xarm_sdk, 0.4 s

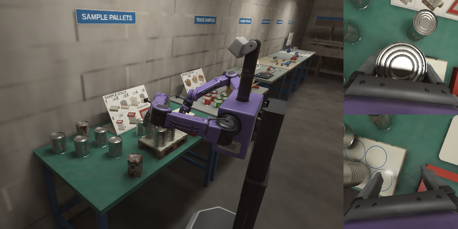R 496 -200 154, 44 13 -89, 27 -96 0, 94. L 604 10 175, 44 -9 -89, -19 -98 0, 89. Base. Camera -91 1120 847, 39 -82 -42, -89 -46 6
right.set_servo_cartesian([496.0, -200.2, 153.8, -179.8, -27.3, 15.4])
right.set_gripper_position(850)
left.set_servo_cartesian([604.4, 10.0, 175.3, 179.8, -26.5, -10.7])
left.set_gripper_position(805)
base.move(0.0, 0.0, 0.0)

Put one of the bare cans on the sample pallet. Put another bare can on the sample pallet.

right.set_servo_cartesian([495.1, -200.1, 154.4, -179.8, -27.4, 15.4])
left.set_servo_cartesian([587.3, -9.7, 170.1, 179.7, -26.7, -10.6])
left.set_gripper_position(715)
